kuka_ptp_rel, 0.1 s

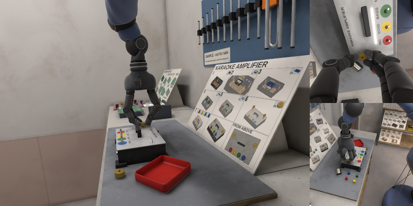R joints 126 19 -114 110 -67 28 31, 682 9 85, 0 1 -100, -85 52 0, 12, tips 0 -18 177, 15 17 178, -15 16 178. Torso joints 450. Base. Camera 419 -614 252, 45 88 -16, 88 -46 -7

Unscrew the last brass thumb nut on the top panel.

PTP_REL {A1 0.77, A2 -0.38, A3 -1.09, A4 -0.07, A5 1.22, A6 0.61, A7 -10.64}
GRIP(0.4)
